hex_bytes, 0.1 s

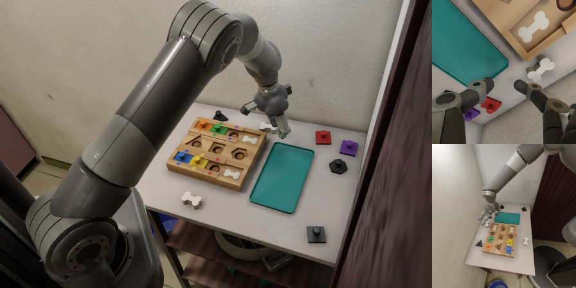R 103 824 830, 16 99 5, -33 1 94, 33, tips 0 -29 175, 30 124 157, 0 27 178, -30 125 157. Base. Camera 914, -9 72 68, 99 12 0

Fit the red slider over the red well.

75E7BA8157D1808722C71800800800800800800800800800800800800800800800
